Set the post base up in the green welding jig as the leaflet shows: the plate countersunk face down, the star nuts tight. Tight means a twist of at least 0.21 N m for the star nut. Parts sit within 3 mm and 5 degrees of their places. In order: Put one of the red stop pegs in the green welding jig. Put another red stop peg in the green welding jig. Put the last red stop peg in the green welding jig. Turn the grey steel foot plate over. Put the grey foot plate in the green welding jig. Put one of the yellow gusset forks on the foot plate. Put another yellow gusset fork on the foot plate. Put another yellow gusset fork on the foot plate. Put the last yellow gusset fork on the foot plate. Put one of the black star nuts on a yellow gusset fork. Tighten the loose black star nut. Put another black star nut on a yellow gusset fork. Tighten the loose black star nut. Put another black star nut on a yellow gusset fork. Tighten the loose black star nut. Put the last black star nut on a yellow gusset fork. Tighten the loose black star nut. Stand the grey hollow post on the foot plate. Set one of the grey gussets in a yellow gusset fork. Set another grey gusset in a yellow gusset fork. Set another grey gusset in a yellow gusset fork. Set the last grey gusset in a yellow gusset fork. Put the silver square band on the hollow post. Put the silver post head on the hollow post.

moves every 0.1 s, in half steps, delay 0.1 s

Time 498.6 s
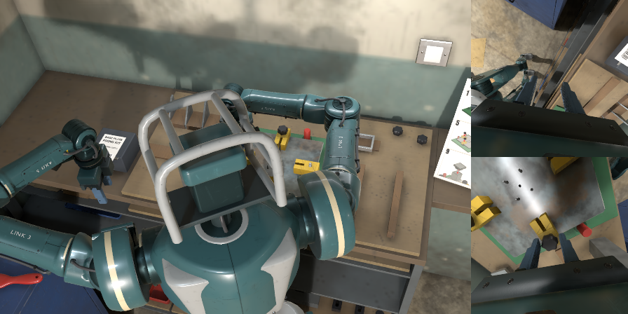C549 R474801508500600500443501418038e543741479 L390770453501600499504501600048e344710394

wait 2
R500500500500546500481
R500500500500592500500
R500500500500610500500
R500500500500610500500
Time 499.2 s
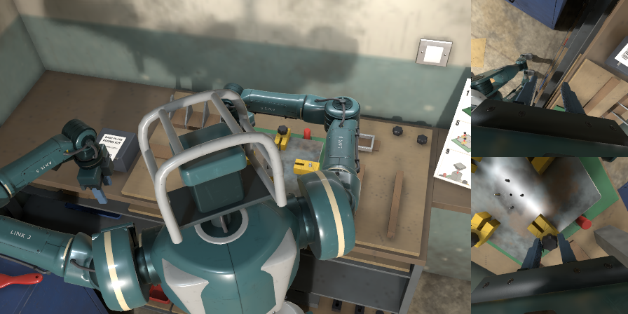C549 R474801508501600500420500440029e543741479 L390770453501600499504501600048e344710394

R500500500500610500500e500498500
R500500500500612500500
R500500500500612500500
R500500500500612500500
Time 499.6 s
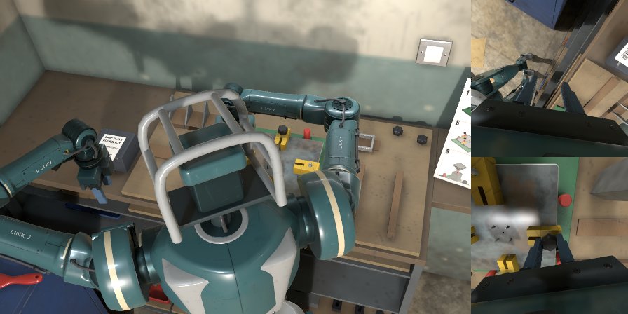C549 R474801508501600500402501518028e543742479 L390770453501600499504501600048e344710394

R500500500500610500500
R500500500500610500500
R500500500500610500500
R500500500500612500500
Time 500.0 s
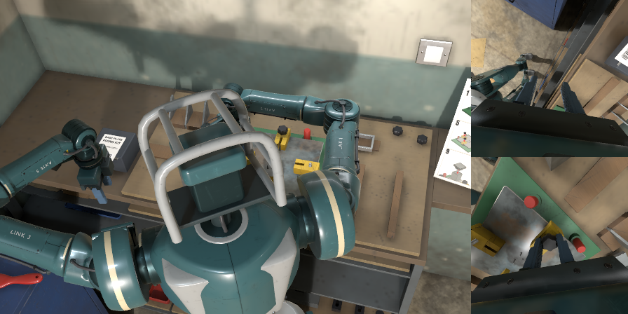C549 R474801508500600500438500578028e543743479 L390770453501600499504501600048e344710394

R502500499500610500500
R502500499500610500500
R502500499500612500500
R502500499500612500500
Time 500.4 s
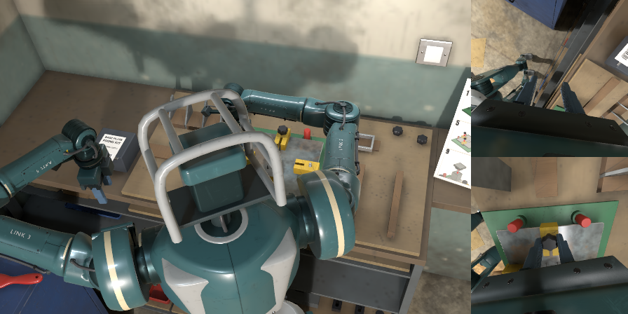C549 R474801508500600500525500597028e543745479 L390770453501600499504501600048e344710394

R502500499500610500500
R502500499500610500500
R502500499500610500500
R502500499500610500500
